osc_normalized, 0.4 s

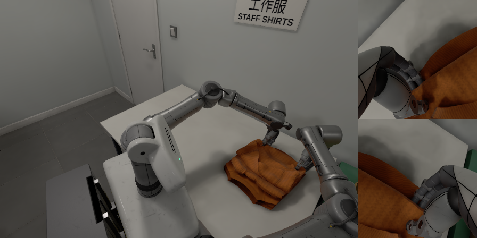R 762 -121 62, -47 -1 -88, 88 1 -47, 29, tips 15 27 134, 25 71 135, 6 72 135, -11 72 131. L 751 62 56, -47 -4 -88, -88 -7 47, 26, tips 15 -29 135, 25 -70 136, 6 -71 135, -11 -74 131. Base. Camera -4 -257 792, 40 67 -63, 85 -53 -2

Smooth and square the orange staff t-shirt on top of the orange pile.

[-0.010, -0.002, -0.016, 0.000, 0.000, 0.000, 0.68, 0.003, 0.025, 0.001, 0.000, -0.041, 0.001, 0.000, -0.040, 0.001, 0.000, -0.039, 0.000, -0.014, 0.001, -0.022, 0.000, 0.000, 0.000, 0.79, 0.006, -0.041, 0.001, 0.001, 0.046, 0.001, 0.000, 0.039, 0.000, 0.000, 0.031, 0.000, 0.000, 0.000, 0.000]
